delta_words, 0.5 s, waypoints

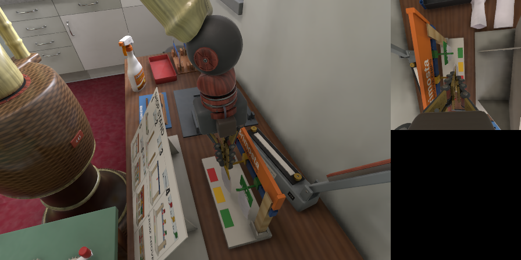R 48 414 308, 10 100 0, -97 10 -21, 2. Base. Camera 1253, -4 71 70, 100 5 0

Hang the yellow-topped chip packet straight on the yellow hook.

R right 22 down 2 away 5 tipaway 0 close 2 B500500500
